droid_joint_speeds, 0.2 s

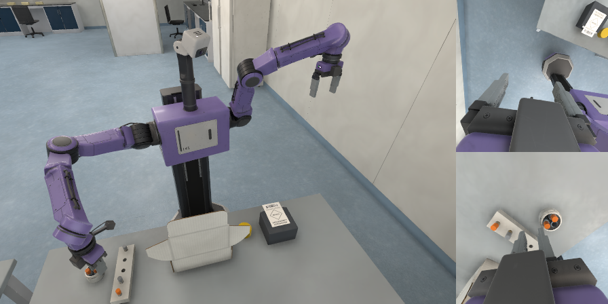R joints 135 69 35 89 -47 -94 88, 499 -475 91, 0 0 -100, -75 -66 0, 26. L joints 153 -11 -80 74 84 -140 -14, 331 500 473, 0 0 -100, 0 -100 0, 94. Torso joints 676. Base. Camera 1037 -238 867, -73 32 -60, 40 92 0

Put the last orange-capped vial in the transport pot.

[-0.62, -0.61, 0.40, -0.56, 0.24, 0.15, -1.35, 0.73, 0.02, -0.01, -0.02, 0.02, -0.01, 0.00, -0.02, 0.00, 0.000, 0.000, 0.000, 0.00]
